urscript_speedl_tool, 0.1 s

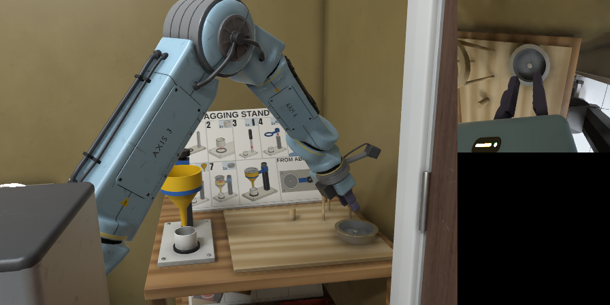R 253 310 766, 50 84 21, 36 1 -93, 24. Base. Camera 1258, -1 23 97, 100 5 0

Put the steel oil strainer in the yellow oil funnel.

speedl(in_tool([-0.009, -0.004, 0.007, 0.00, 0.00, 0.00]), a=5)
rq_move(170)
set_base([0.000, 0.000, 0.00])
